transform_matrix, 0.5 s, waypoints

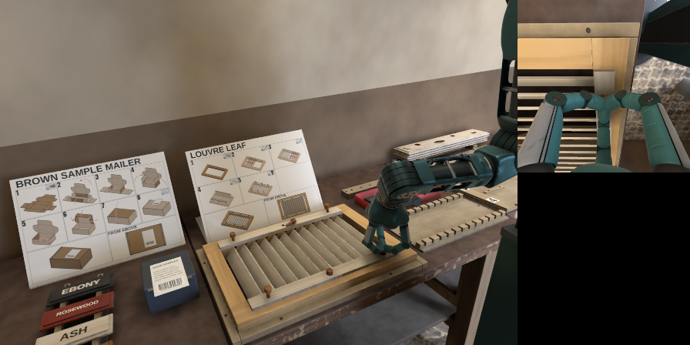R 160 179 855, 1 1 -100, -95 32 -1, 0, tips 0 -7 135, 6 3 135, -6 4 135. Base. Camera -435 578 1369, 91 -15 -38, -19 -98 -8
matrix: -0.317 -0.948 0.009 0.160 -0.948 0.317 0.007 0.179 -0.009 -0.006 -1.000 0.855; gripper: 0.000; thumb: 0.000 -0.007 0.135; index: 0.006 0.003 0.135; middle: -0.006 0.004 0.135
base: 0.000 0.000 0.000

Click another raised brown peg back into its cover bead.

matrix: -0.316 -0.949 0.003 0.165 -0.949 0.316 -0.002 0.181 0.001 -0.003 -1.000 0.871; thumb: 0.000 0.001 0.130; index: -0.008 -0.005 0.126; middle: 0.007 -0.004 0.126
base: 0.000 0.000 0.001
